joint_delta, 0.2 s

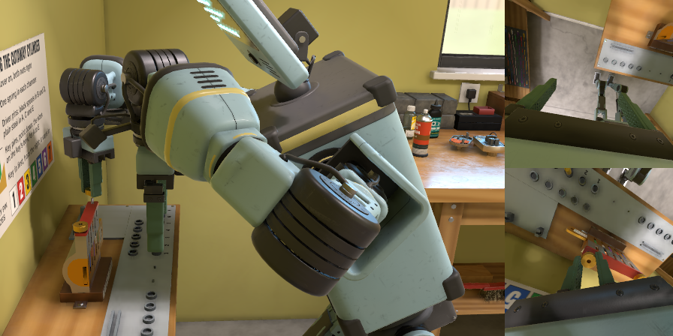R joints 129 18 -87 88 -78 97 -150, 505 -45 177, -1 0 -100, -66 75 1, 24. L joints 156 67 -95 124 120 -107 61, 352 307 267, 1 0 -100, 0 -100 0, 110. Torso joints 408. Base. Camera 310 1020 608, -12 -93 -34, -99 11 4

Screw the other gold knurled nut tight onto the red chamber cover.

R497503497509491494504476 B500500500
